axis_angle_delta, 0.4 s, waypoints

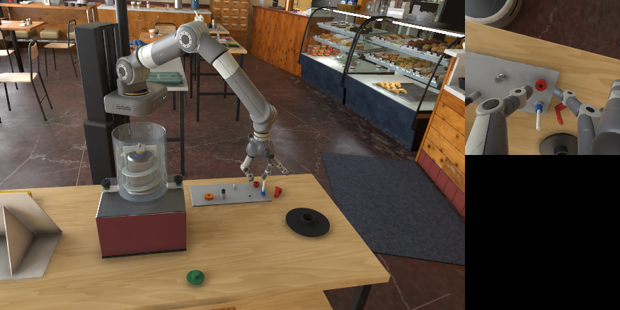R 689 -179 63, 2 1 -100, 83 56 2, 36, tips 0 -31 176, 30 125 157, 0 29 178, -30 122 159. Base. Camera 800 -1384 787, -16 87 -47, 97 21 6

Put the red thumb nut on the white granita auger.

position: -0.1 -0.2 -3.0; gripper: 3.6; thumb: 0.0 0.0 0.0; index: 0.0 0.0 0.0; middle: 0.0 0.0 0.0; ring: 0.0 0.3 -0.3
base: 0.0 0.0 0.0
